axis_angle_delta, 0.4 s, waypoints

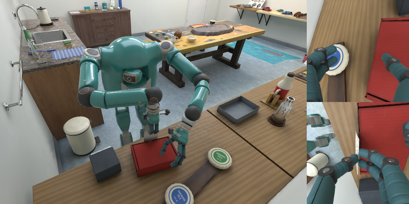R 481 -26 152, -9 1 -100, 99 -6 -9, 0, tips 0 -6 145, 12 8 146, -12 6 147. L 645 -5 123, 37 -65 -67, -92 -16 -36, 85, tips 0 55 145, 12 -47 146, -12 -48 147. Base. Camera 1027 -243 797, -73 30 -62, 36 93 2

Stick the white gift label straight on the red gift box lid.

right position: 0.7 -0.3 3.4; rotation: 0.00 0.44 -0.90 0.5; thumb: 0.0 0.9 -0.4; index: 0.0 -0.6 -0.3; middle: 0.0 -0.7 -0.3
left position: -4.4 6.2 1.5; rotation: 0.00 -0.01 1.00 12.6; gripper: 8.1; thumb: 0.0 -0.5 0.1; index: 0.0 0.0 0.0; middle: 0.0 0.0 0.0
base: 0.0 0.0 0.0
